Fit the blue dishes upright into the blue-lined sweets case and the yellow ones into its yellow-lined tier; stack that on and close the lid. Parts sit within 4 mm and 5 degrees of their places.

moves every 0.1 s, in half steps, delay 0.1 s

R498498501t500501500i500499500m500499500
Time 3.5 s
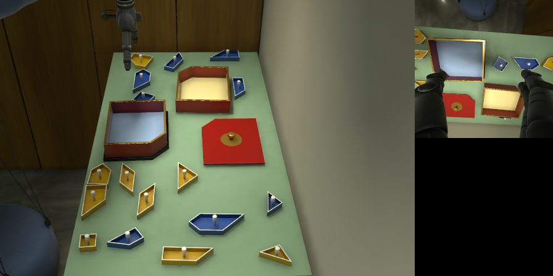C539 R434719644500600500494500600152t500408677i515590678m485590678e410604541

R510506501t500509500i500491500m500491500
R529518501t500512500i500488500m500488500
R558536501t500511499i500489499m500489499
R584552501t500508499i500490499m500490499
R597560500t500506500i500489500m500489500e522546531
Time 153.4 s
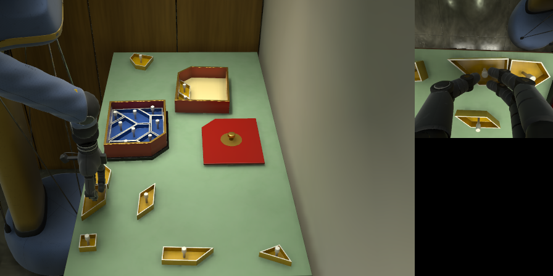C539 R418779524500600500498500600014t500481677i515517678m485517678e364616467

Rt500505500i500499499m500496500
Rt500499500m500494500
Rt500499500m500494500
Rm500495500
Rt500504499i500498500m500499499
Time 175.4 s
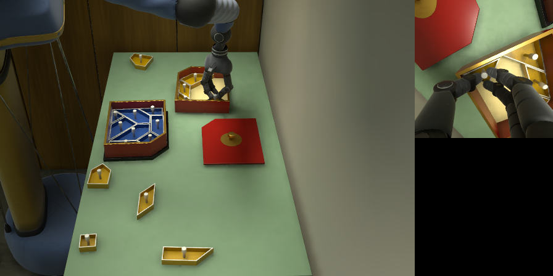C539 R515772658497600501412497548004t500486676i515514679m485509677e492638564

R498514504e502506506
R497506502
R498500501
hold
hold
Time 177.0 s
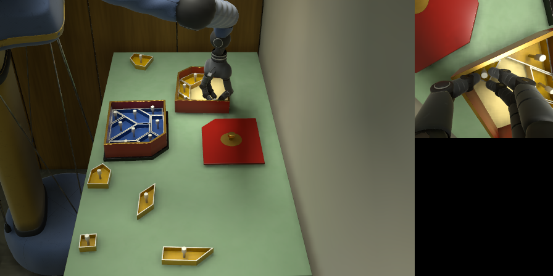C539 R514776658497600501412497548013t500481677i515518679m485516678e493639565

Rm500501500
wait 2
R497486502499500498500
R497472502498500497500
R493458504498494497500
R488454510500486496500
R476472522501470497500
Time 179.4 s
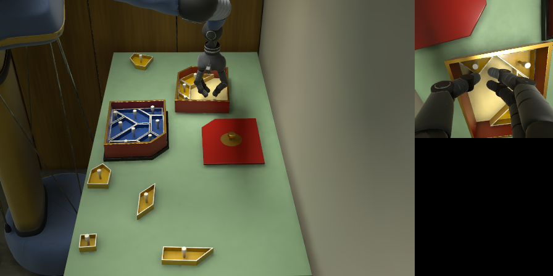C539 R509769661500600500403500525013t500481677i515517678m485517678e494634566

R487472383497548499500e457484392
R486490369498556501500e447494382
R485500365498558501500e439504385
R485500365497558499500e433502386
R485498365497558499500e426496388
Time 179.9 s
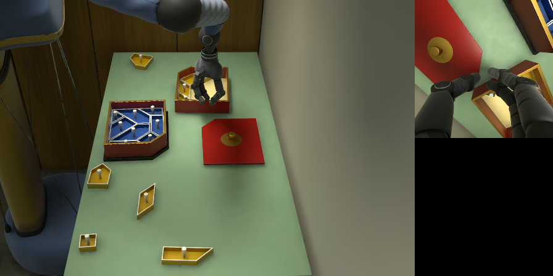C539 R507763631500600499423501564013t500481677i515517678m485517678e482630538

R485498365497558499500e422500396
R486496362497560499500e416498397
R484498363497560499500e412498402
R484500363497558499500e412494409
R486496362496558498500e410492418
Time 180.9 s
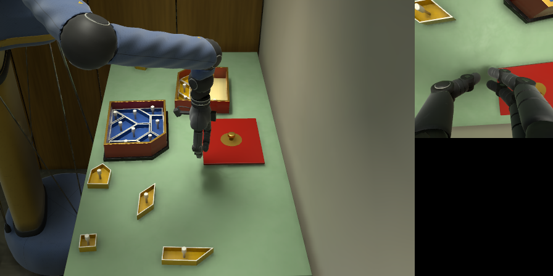C539 R500763557501600496521504598013t500481677i515517678m485517678e435627489

R487498364498558497500
R486498362496560498500
R484498363496560498500
R485496365498558497500
R485496365497556495500
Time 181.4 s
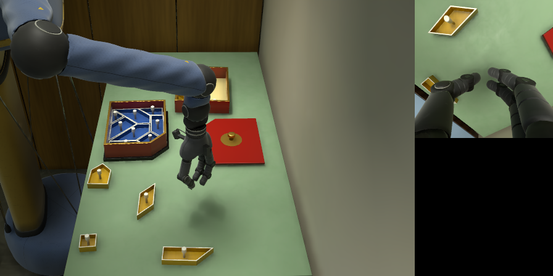C539 R497763519500600494570504572013t500481677i515517678m485517678e414626478

R485498365497558495500
R488498365497558495500
R485498365497558495500
R486496369497556495500
R488496392498546497500
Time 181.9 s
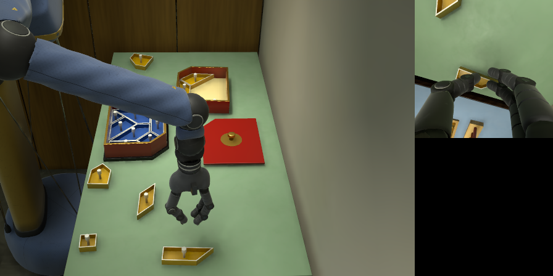C539 R494764482500600493597502526013t500481677i515517678m485517678e400624473

R491496423498534497500
R495496463498518497500
R496496490
hold
hold
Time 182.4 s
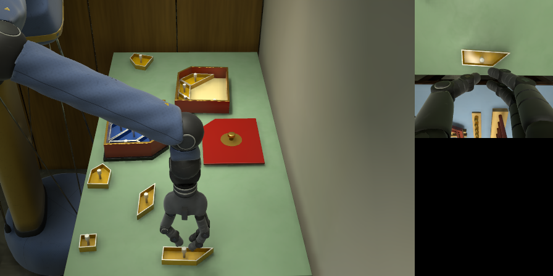C539 R493764464501600493600499499013t500481677i515517678m485517678e397623472

hold
R494506509503500501500
R489518516507500500500
R487536520507500500500
R488550519507500500500
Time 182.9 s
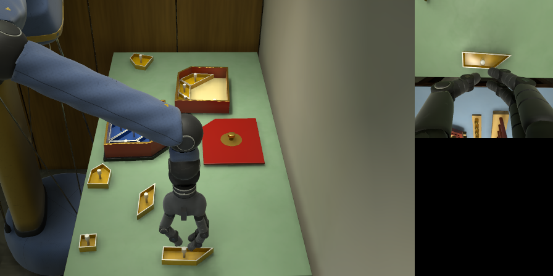C539 R492766466500600495600500499013t500481677i515517678m485517678e397623472

R494552513
R496544505
R497528502
R497512502
R497500502
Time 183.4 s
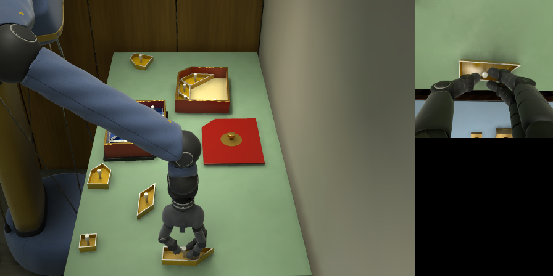C539 R490779468500600498600500499013t500481677i515517678m485517678e402626474

hold
R498496501
hold
hold
hold
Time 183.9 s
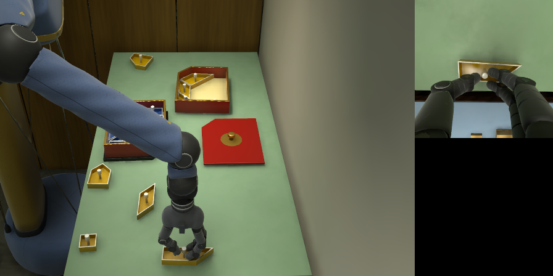C539 R490779468500600498600500499013t500481677i515517678m485517678e403626474

hold
R498494501
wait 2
R497496502
hold
Rt500505500i500495500m500495500
hold
Rt500505500i500495500m500495500
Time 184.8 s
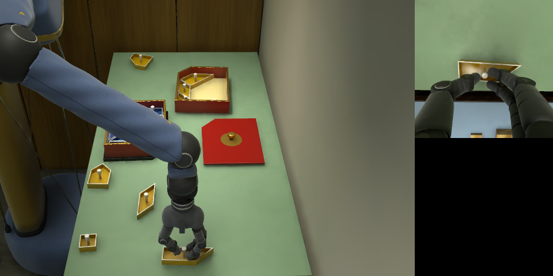C539 R490779468500600498600500499012t500482677i515517678m485516678e402626474

Rt500500499i500501500m500495500
Rm500495500
Rt500502499i500497499m500499499
Rt500505499i500495499m500499499
hold
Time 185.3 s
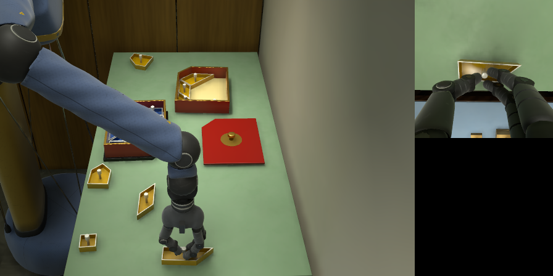C539 R490779468500600498600500499005t500485676i515515678m485509678e402626474

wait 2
R498488501
R498472501
R497438502
R497408502
R497410502
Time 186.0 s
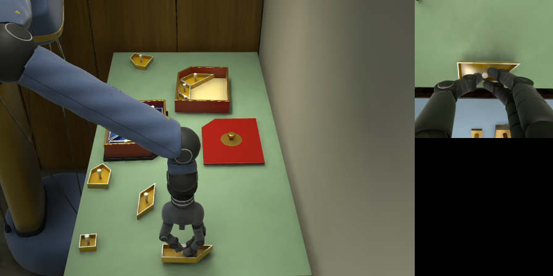C539 R490773468500600498600500499003t500486676i515515679m485509677e399624473

R497434502
R499464503
R501486502501500502500
hold
hold
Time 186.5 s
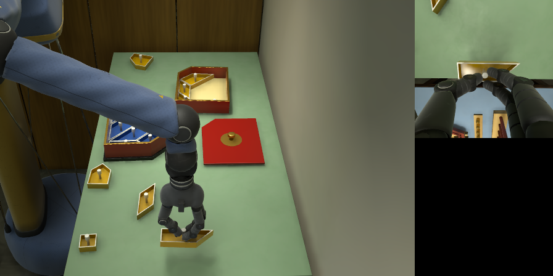C539 R490759469500600498600500499003t500486676i515515679m485509677e393621471

R499496524500486500500
R502494551500470500500
R507494578498452501500
R510496598499438503500
R512498608499432503500
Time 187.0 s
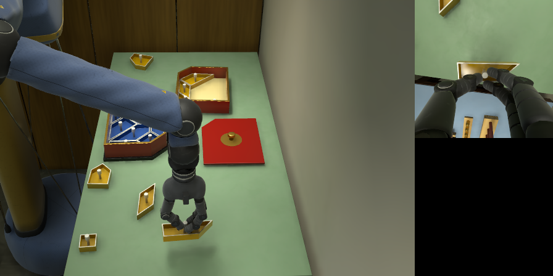C539 R492759478500600498598500520003t500487676i515515679m485509677e395622472

R514496607501430502500
R514496607501430502500
R511496607499430503500
R510496610499430503500
R513494610501430502500e554512518
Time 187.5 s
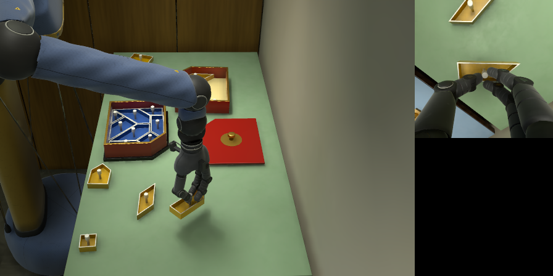C539 R495759506500600497566502575003t500487676i515515679m485509677e405624474

R512496608501432502500e559508522
R513494610499432503500
R511496607499432503500i500494498
R512496608499430503500
R511496607499430503500
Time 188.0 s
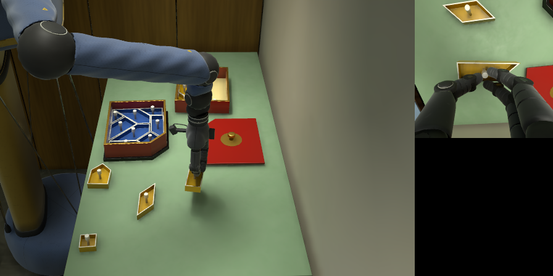C539 R499759535500600496507504600003t500487676i515515679m485509677e420627481

R512496608500432504500
R512496608500432504500e577510546
R511496607500432504500e576508549
R512496608501430502500e573510551
R512496608501430502500e574512557
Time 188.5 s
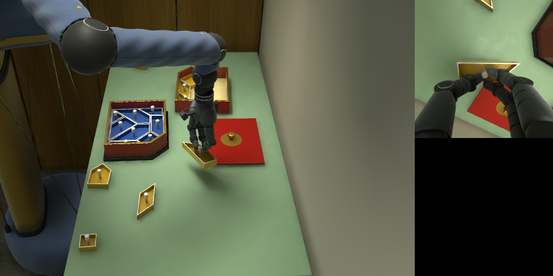C539 R503759564499600495446503584003t500486676i515515679m485509677e440631492

R514494607499432503500e574512560
R512494608500432504500e575510566
R511498607500432504500e573510570
R512496608499430503500e571510574
R512496608499430503500e574490579
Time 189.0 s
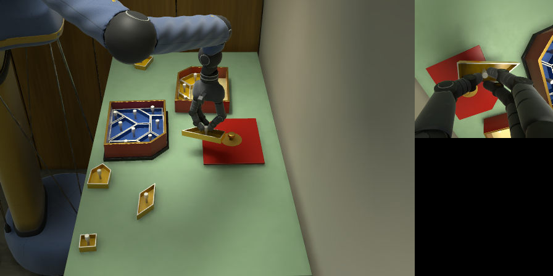C539 R507759592499600495406501534003t500486676i515515679m485509677e460633509

R512496608500430504500e576474587
R512494608500432504500e570480588
R512494608500432504500
R512496608499430503500
R511496607499430503500
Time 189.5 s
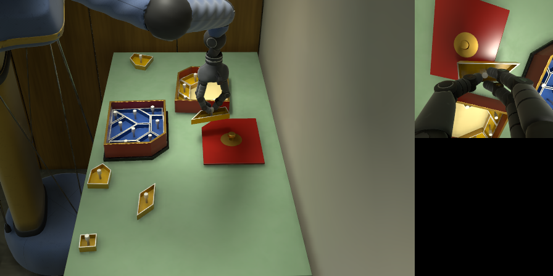C539 R510759621499600494405497470003t500486676i515515679m485509677e479630534

R511496607500430504500e548496595
R512496608500432504500e545492597
R514496607500432504500e541496602
R512498608500430504500e537498602
R512494608502432503500e532492603
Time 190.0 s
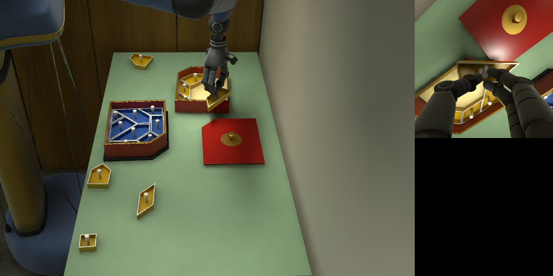C539 R514759650499600493443493418003t500486676i515515679m485509677e493629561

R512496604502434503500
R510494586502444503500
R505496561501460502500
R500496531500480500500
hold
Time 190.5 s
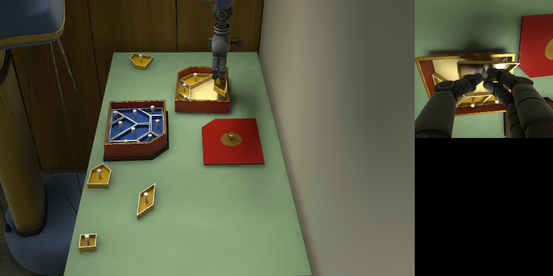C539 R517759674499600493493493401003t500486676i515515679m485509677e499626585

hold
hold
hold
R498508504502498499500
R495522503
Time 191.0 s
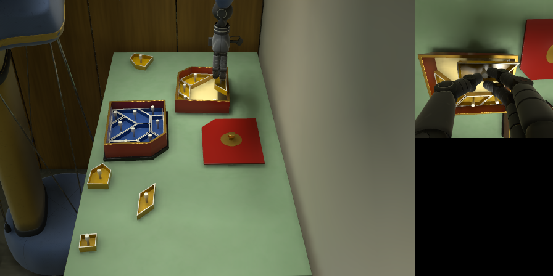C539 R517759675499600493495493400003t500486676i515515679m485509677e499626586

R497540499501500497500
R503548501
R503542501
R498532501
R497526499
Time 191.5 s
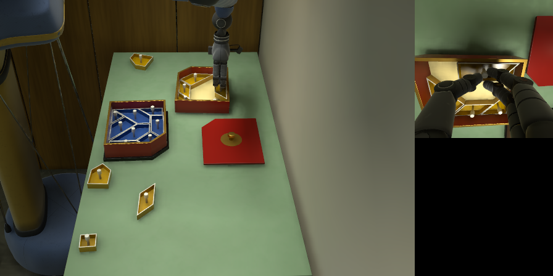C539 R518769675500600493496493400003t500486676i515515679m485509677e499633587

R499524498
R500516496
R498508497
R499502498
R498500501
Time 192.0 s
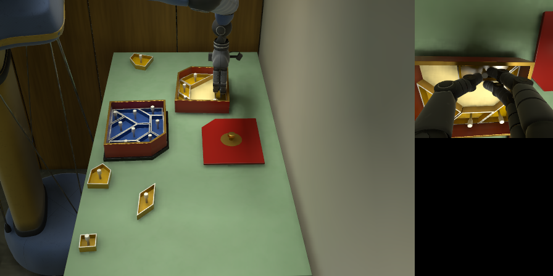C539 R518775674500600493496493400003t500486676i515515679m485509677e498637587

hold
hold
hold
R497494499
hold
hold
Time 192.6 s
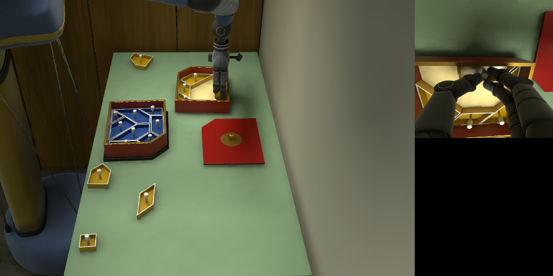C539 R518776674500600493496493400003t500486676i515515679m485509677e498637587

R498498501500502500500
hold
hold
hold
R496498500t500501500i500497499
Rt500501500i500499500
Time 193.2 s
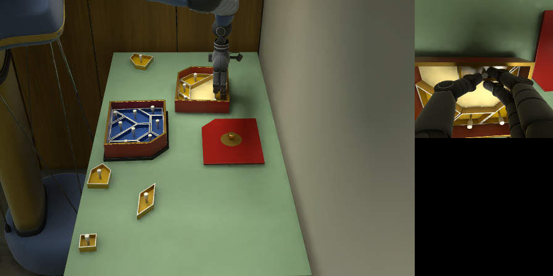C539 R518776674500600494495494400003t500486676i515515679m485509677e498637587

Rt500499500i500502500m500502500
Rt500497500i500503500m500503500
R498498501t500496500i500504500m500505500
hold
Ri500500499m500505500
hold
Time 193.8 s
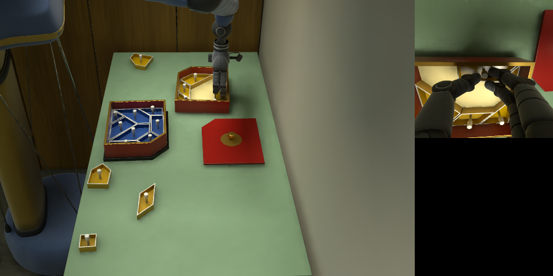C539 R518776674500600494495494400011t500482677i515519679m485513677e498637587

Rm500503501
Ri500499500
hold
Rt500499500
hold
R498492501
R498486501
R497464499
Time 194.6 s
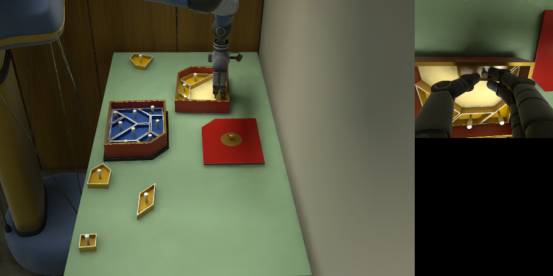C539 R518776674500600494495494400014t500481677i515517678m485517678e498637587

R496436498e502462489
R485430472e497458462
R465452430500502500500e485468417
R450480395501504502500e473488387
R445494381501504502500e465496382
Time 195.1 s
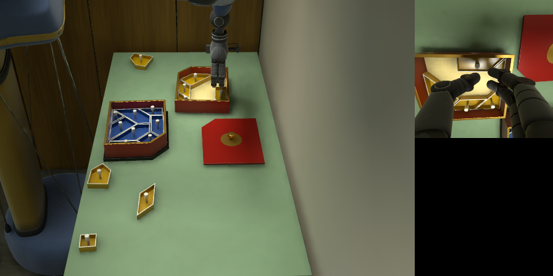C539 R515763667501600494494494400014t500481677i515517678m485517678e497628577

R444498379501504502500e458494378
R445500383500504500500e453496381
R443500384500504500500e445498381
R444498382501504502500e437498382
R444498382501504502500e428498380
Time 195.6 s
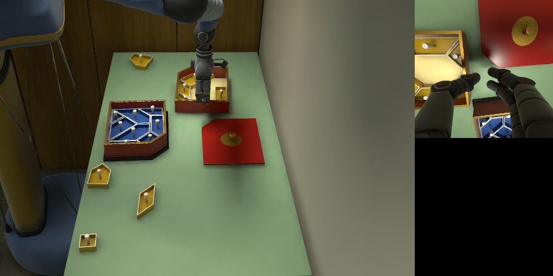C539 R501763634501600496491496401014t500481677i515517678m485517678e486626544

R443498380501504502500e420498382
R444500382500504500500e415500388
R445498383500504500500e405496385
R445498383501504502500e397494390
R444498382501504502500
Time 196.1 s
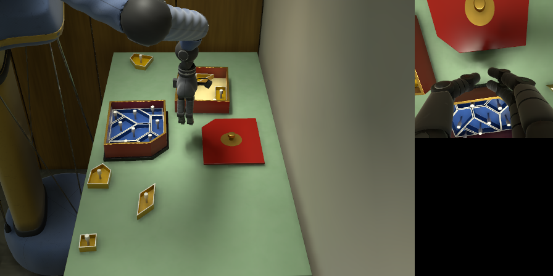C539 R487763602501600497487497401014t500481677i515517678m485517678e464625513

R445496383500504500500
R444498382500504500500
R445498381500506500500
R444498382
R445498383501504502500
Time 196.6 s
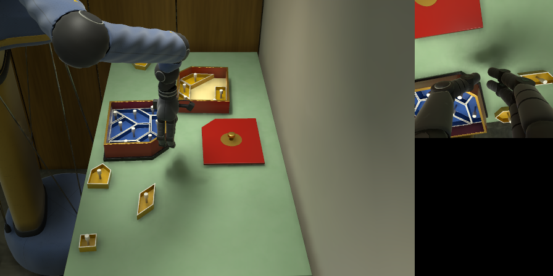C539 R473763569500600498483498401014t500481677i515517678m485517678e431625486

R444500382501504502500
R445500383502504499500
R445498383502504499500e349500461
R452496395500504500500e370504471
R464498421
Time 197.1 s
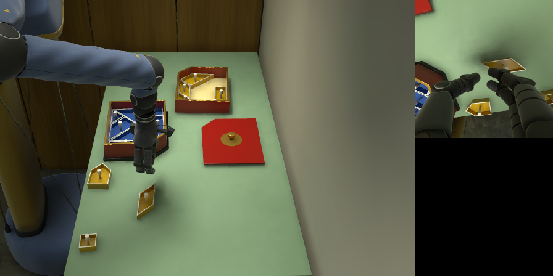C539 R458764537500600500480500402014t500481677i515517678m485517678e391624471

R477498453500502500500
R489498483
hold
R499498503497500499500
hold
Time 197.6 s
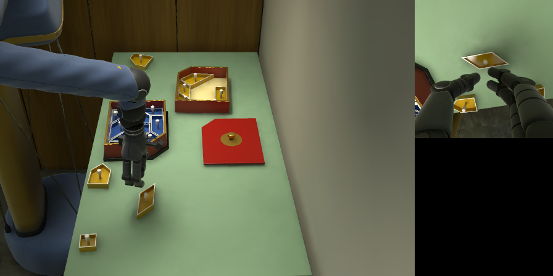C539 R453764526500600501478501402014t500481677i515517678m485517678e377625468

R498496501
R502502499
R508512497
R512530497500502500500
R513548499
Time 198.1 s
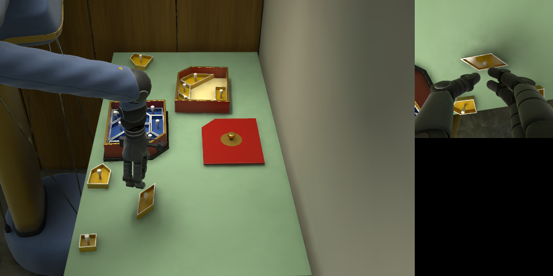C539 R454765525500600500478500402014t500481677i515517678m485517678e379625469

R509554499
R503548501
R496534500
R497518502
R496506500
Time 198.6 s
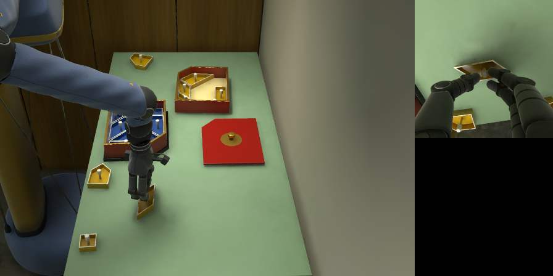C539 R457778524500600500478500403014t500481677i515517678m485517678e390625470

R497500502
hold
hold
hold
Rt500506500i500494500m500494500
hold
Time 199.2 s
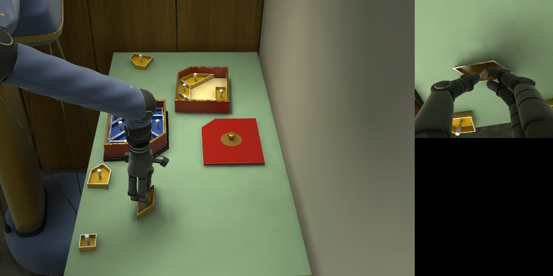C539 R456779524500600500477500403014t500481677i515517678m485517678e391625471

Rt500506500i500494500m500494500
Rt500500499i500500499m500494499
Rt500503498i500496498m500499499
Rt500505498i500494498m500498499
hold
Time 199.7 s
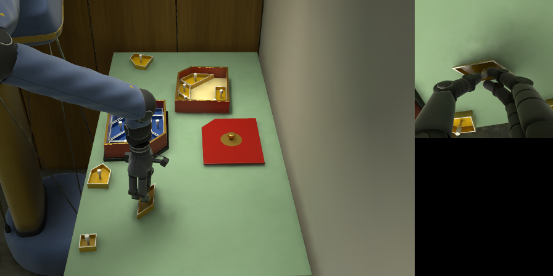C539 R456779524500600500477500403005t500485677i515515679m485509678e391625471

R498496501
hold
hold
R498494501
R498486501
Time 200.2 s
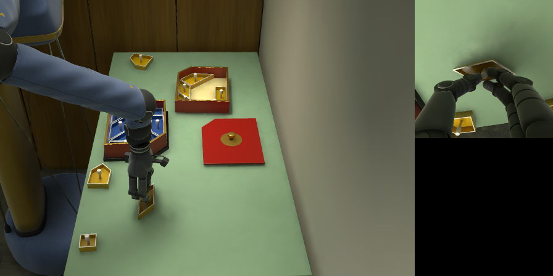C539 R456779524500600500477500403003t500486677i515514679m485509677e391625471

R498460501
R497432502
R497416502
R497418502
R499434503
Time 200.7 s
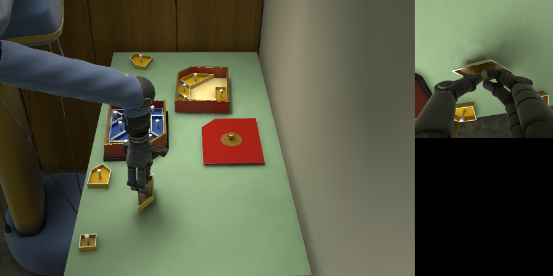C539 R456767524501600500477500403003t500486677i515515679m485509677e382624469

R501454502
R501476502
hold
hold
R496496500
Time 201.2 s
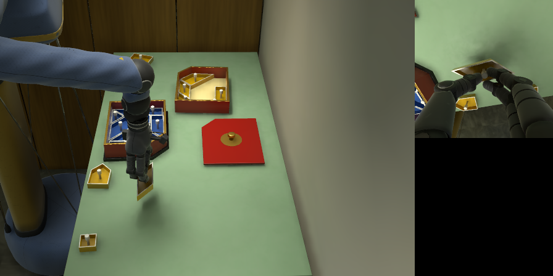C539 R457757524500600500477500403003t500486677i515515679m485509677e378623468

hold
hold
R504496528
R511496559
R521496593498502501500
